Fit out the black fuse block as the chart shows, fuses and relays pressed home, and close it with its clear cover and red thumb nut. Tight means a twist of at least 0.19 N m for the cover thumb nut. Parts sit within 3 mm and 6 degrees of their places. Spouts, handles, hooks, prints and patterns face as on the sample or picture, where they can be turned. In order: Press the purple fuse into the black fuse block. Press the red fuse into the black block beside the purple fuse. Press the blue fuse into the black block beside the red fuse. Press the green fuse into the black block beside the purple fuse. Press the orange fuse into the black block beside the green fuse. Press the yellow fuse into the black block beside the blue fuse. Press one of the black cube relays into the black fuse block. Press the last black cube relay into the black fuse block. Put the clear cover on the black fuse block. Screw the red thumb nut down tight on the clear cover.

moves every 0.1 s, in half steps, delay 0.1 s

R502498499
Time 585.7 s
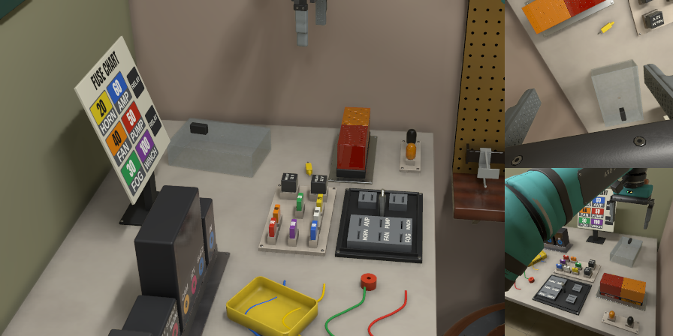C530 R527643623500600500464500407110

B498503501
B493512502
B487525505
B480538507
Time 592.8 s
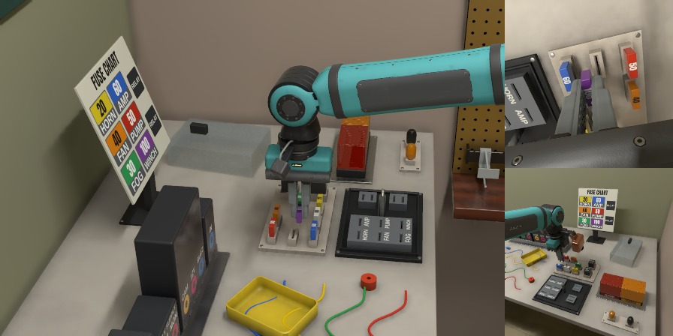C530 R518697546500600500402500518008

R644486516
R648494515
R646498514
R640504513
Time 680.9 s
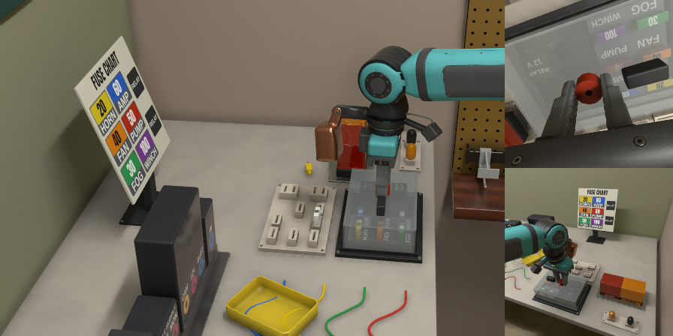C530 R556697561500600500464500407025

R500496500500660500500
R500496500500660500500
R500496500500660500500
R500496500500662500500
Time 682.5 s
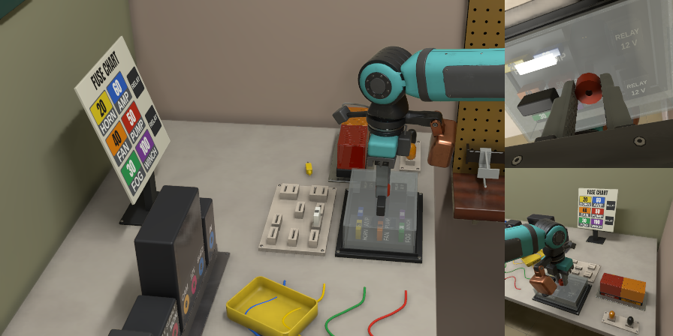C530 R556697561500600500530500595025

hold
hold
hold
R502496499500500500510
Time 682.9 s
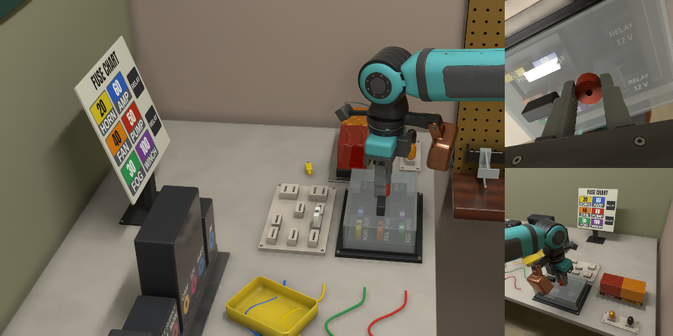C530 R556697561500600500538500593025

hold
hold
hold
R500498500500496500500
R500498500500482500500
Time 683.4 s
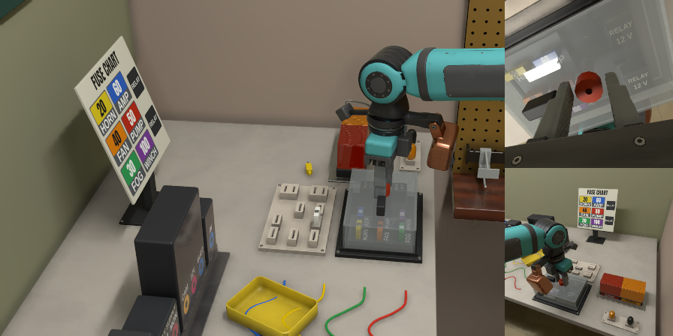C530 R556697561500600500538500593035

R501500498500462500500
R502500499500426500500
R502500499500392500500
R502498499500364500500
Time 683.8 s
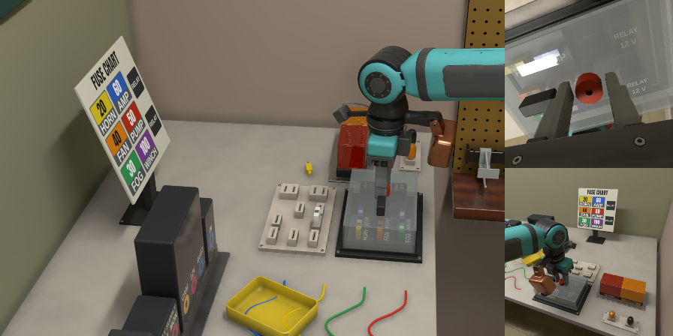C530 R556697561500600500528500596035

R502498499500352500500
R501498498500346500500
R502498499500344500500
R501498498500344500500
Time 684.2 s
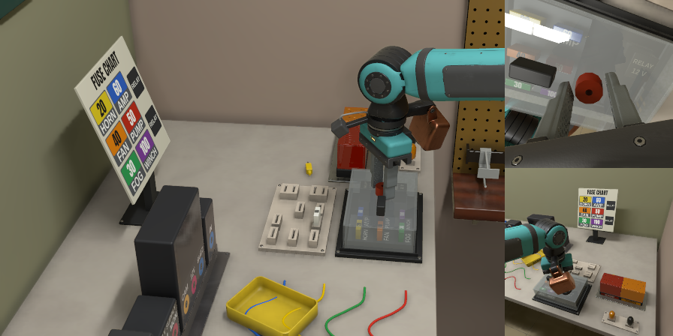C530 R556697561500600500455500589035

R502498499502344501500
R502498499502344501500
R502498501500342500500
R502498501500342500500
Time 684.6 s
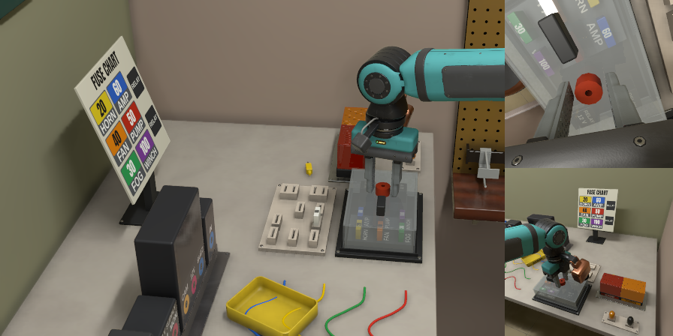C530 R556697561500600500405500531035

R500498500500342500500
R502498499499344502500
R502496499499344502500
R502498499500344500500
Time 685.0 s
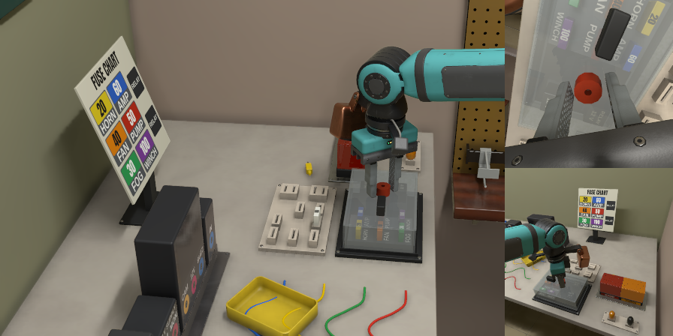C530 R555697561501600500412501453035

R502498501500344500500
R501498498500344500500
R502498499498344499500
R502498499498344499500
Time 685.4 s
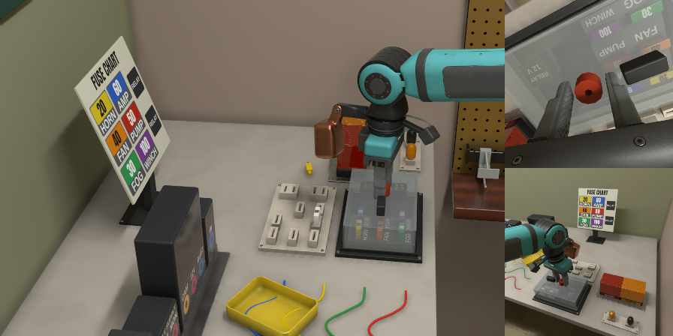C530 R556697561500600501472501404035

R502498501498342499500
R500498500500342500500
R500498500500346500500
R501498498500366500500
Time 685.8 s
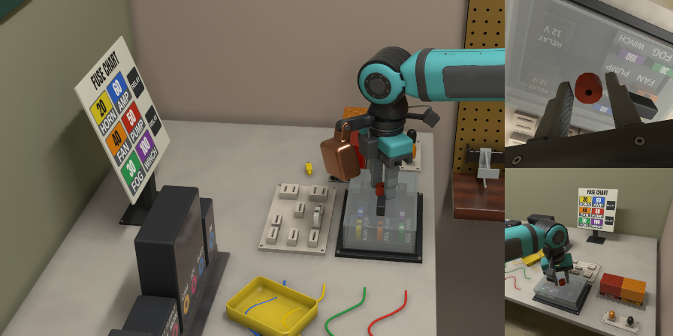C530 R556697561500600500549500413035

R502498499500392500500
R502498499500428500500
hold
hold
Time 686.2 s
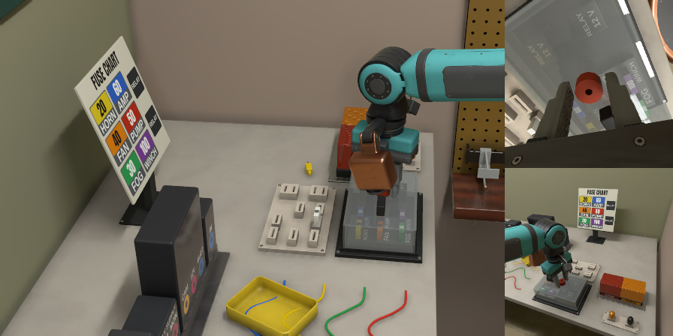C530 R556697561500600501591500458035

hold
hold
hold
R502498501500500500497
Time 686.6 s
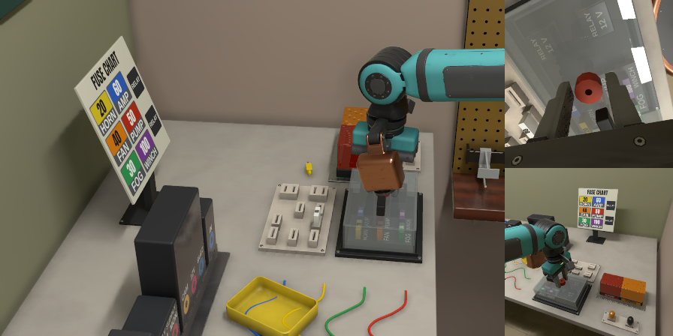C530 R556697561500600501594500465035

hold
R502498501500500500497
hold
R501498498500500500497
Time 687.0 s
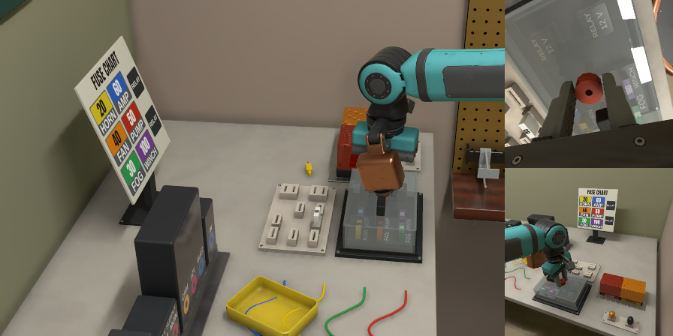C530 R556697561500600500594500465029

hold
R501498498500500500497
hold
R501498498500502500497
R501498498500516500497
R501498498500538500497
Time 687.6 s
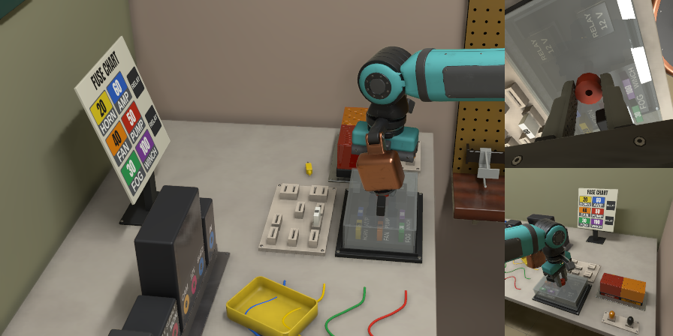C530 R556697561500600500594500465025

R501498498500574500500
R501498498500610500500
R501498498500636500500
R501498498500650500500
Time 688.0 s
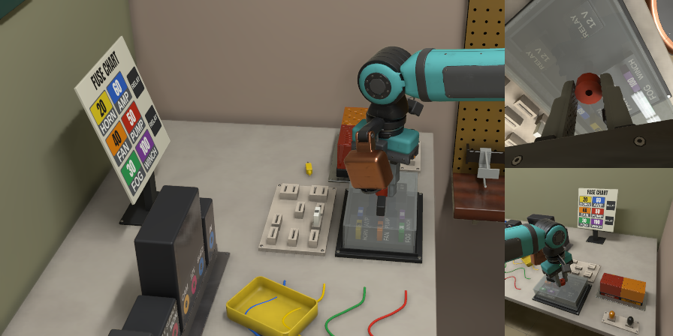C530 R556697561500600500581500441025

R501496498500656500500
R501496498500658500500
R501496498500658500500
R501496498500658500500
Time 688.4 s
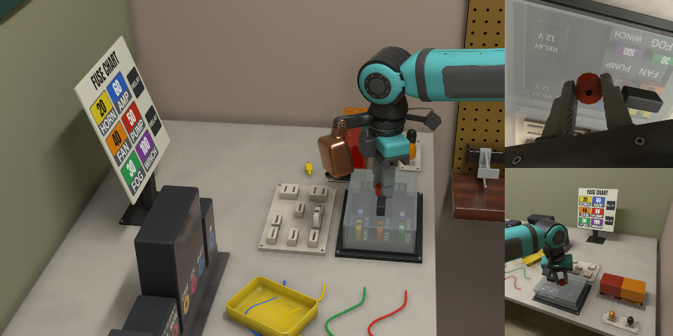C530 R556698561500600500517500401025

R501496498502658501500
R501496498502658501500
R501496498502658501500
R501496498502658501500
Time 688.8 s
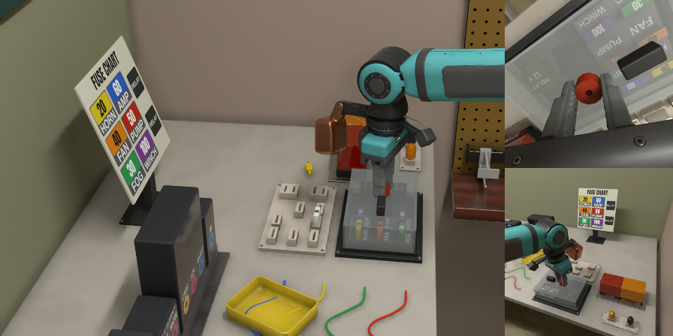C530 R556698561500600500450500413025

R501496498502658501500
R500496500502658501500
R500496500502658501500
R500496500502658501500
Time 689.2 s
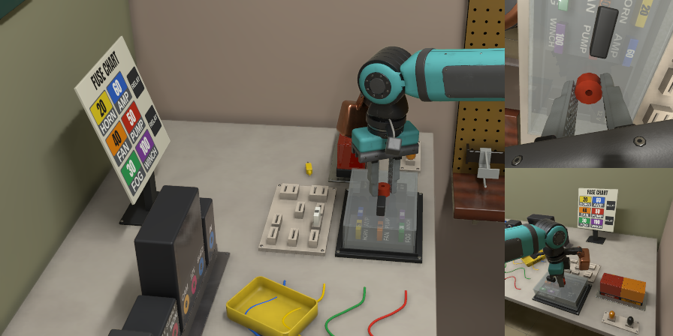C530 R556698561500600500401500485025

R501496498500658500500
R501496498500658500500
R502496499500658500497
R502496499500658500500
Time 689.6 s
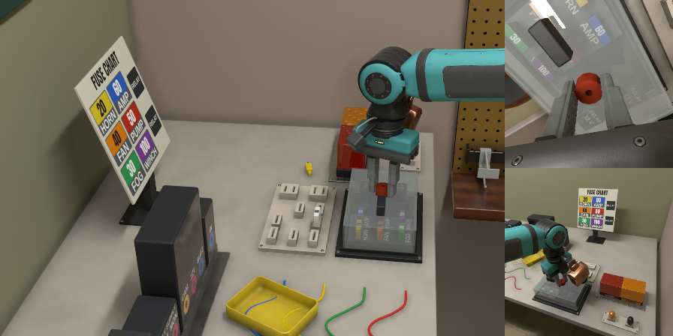C530 R556698561500600500420500561025

R502496499500656500500
R502496499500652500500
R502496499500634500500
R502496499500610500500
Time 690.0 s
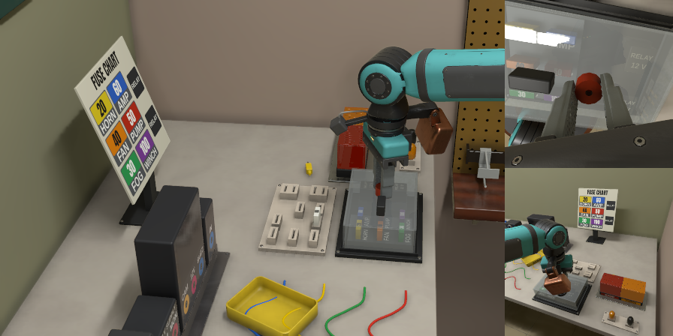C530 R556698561500600500488500599025

R502496499500572500500
hold
hold
hold
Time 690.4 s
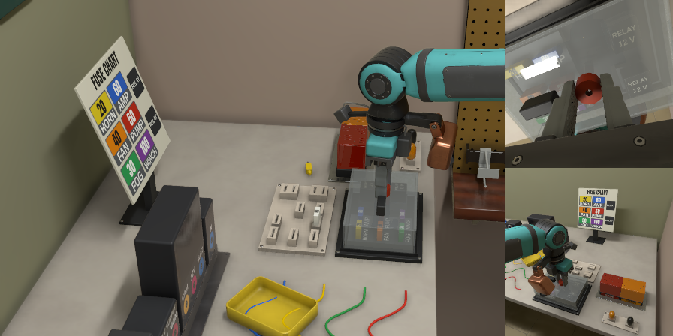C530 R556698561500600500533500594025

hold
hold
R502496499500500500510
hold
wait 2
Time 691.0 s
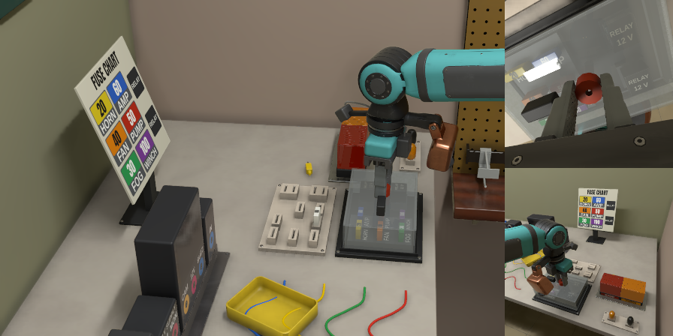C530 R556698561500600500537500593025

hold
hold
R500498500500496500500
R500498500500482500500
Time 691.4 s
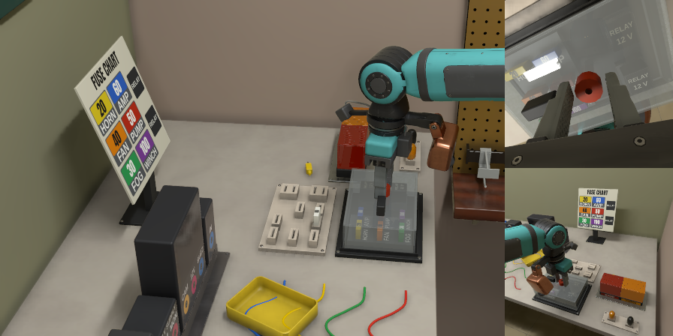C530 R556697561500600500537500593035

R501498498500462500500
R501500498500426500500
R502500499500392500500
R502498499500366500500
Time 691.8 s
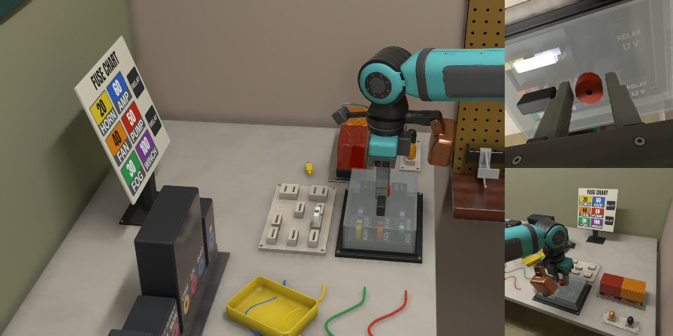C530 R556697561500600500517500599035

R502498501500352500500
R502498499500346500500
R502498499500344500500
R502498499500344500500
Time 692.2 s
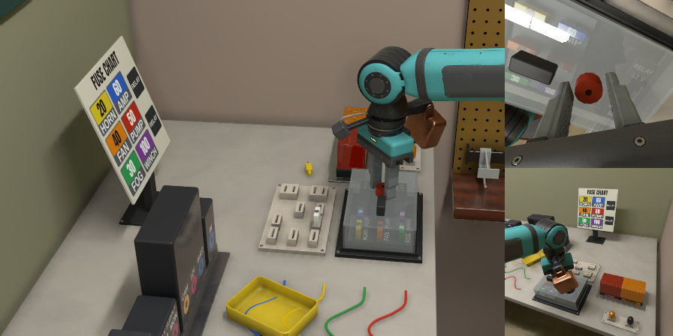C530 R556698561500600500455500589035

R502498499500344500500
R500498500499344502500
R501498498499344502500
R501498498499344502500
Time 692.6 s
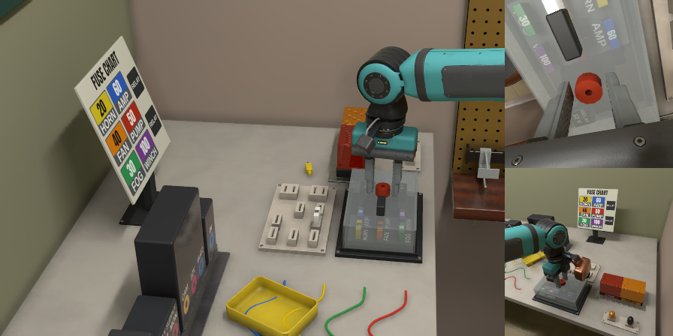C530 R556698561501600500402501521035

R502498499501344502500
R502498499501344502500
R502498501500344500500
R502498501500344500500
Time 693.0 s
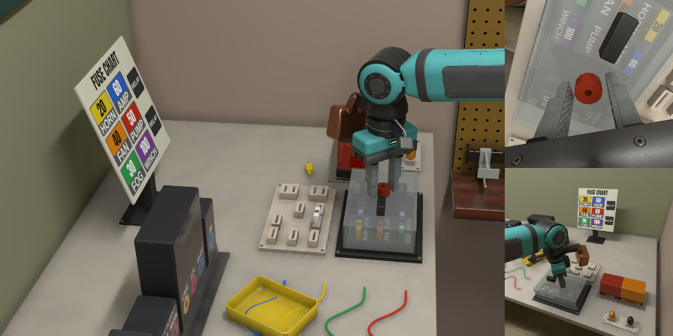C530 R556698561500600500417500445035

R502498501500344500500
R502498499500344500500
R502496499499344502500
R502498499500344500500
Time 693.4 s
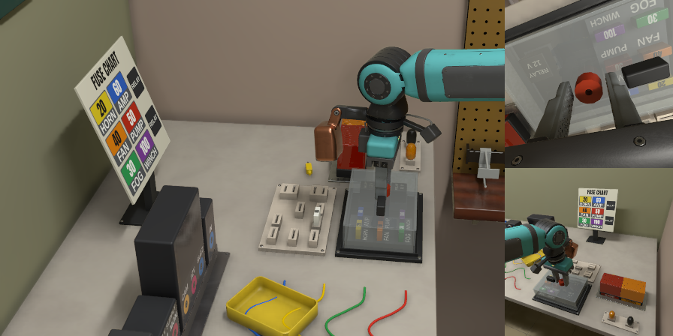C530 R556698561500600500481500402035

R500498500498344499500
R500498500500346500500
R500498500498348499500
R502498499500366500500
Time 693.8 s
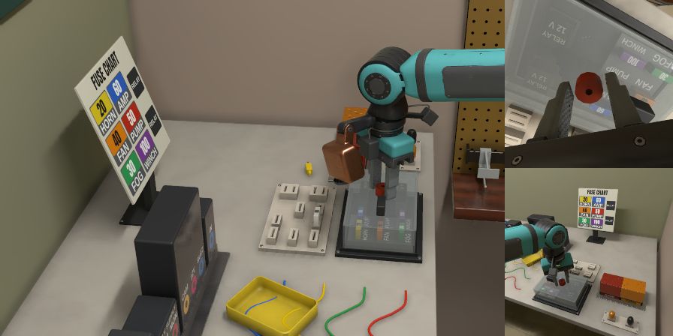C530 R556698561500600500549500413035

R502498499500392500500
R502498499500428500500
hold
hold
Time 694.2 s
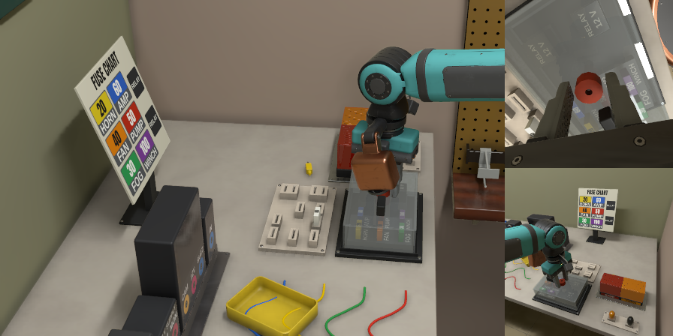C530 R556698561500600500591500460035

hold
hold
hold
R502498499500500500497
hold
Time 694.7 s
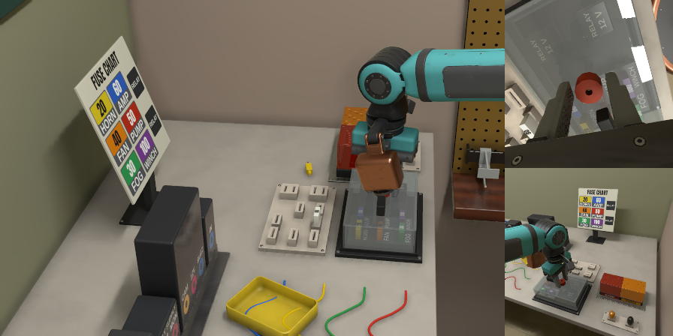C530 R556698561500600500593500464035

R502498499500500500497
hold
R500498500500500500497
hold
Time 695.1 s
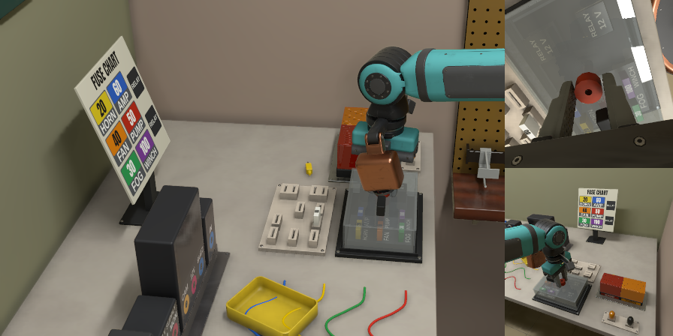C530 R556698561500600500593500464029

R500498500500500500497
hold
R501498498500504500497
R502498499500516500497
R502498499500538500497
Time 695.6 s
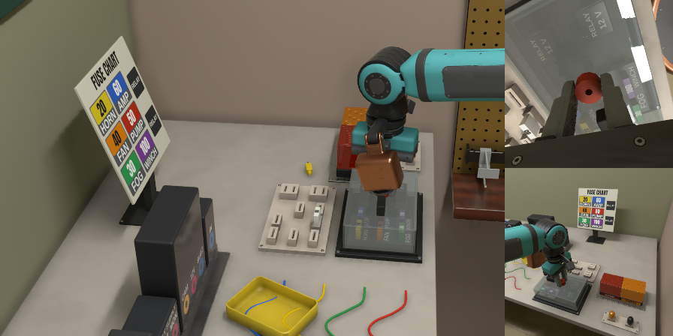C530 R556698561500600500593500464025

R502498499500574500500
R502498501500608500500
R502498501500634500500
R502498499500648500500
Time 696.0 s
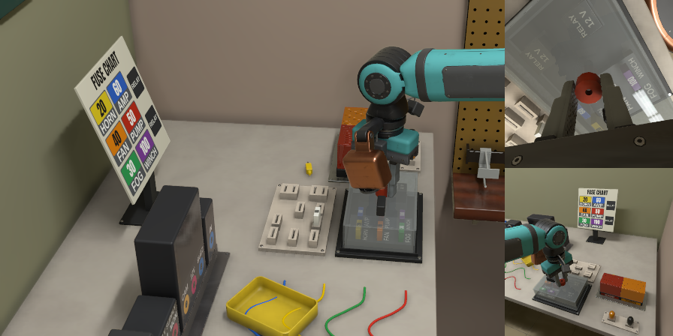C530 R556698561500600500579500439025

R502498499500654500500
R501498498500656500500
R502498499500656500500
R502498499500656500500
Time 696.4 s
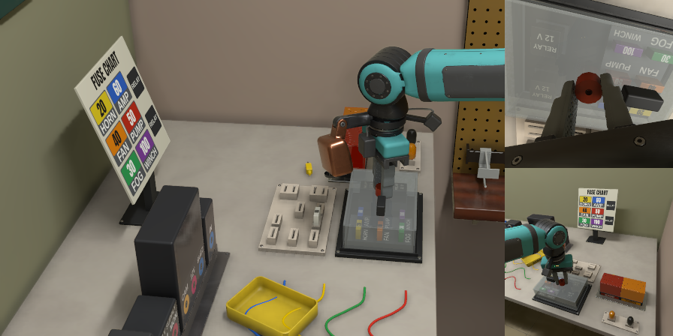C530 R556698561500600500515500401025

R502496499500656500500
R502496499500656500500
R502496499500656500500
R501496498500656500500
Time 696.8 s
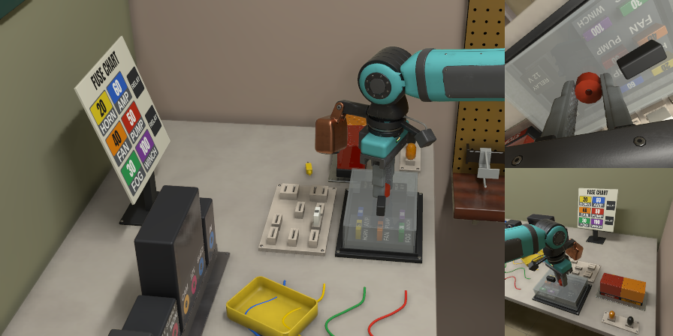C530 R556698561500600500449500414025

R501496498500656500500
R501496498500656500500
R501496498500656500500
R501496498500656500500
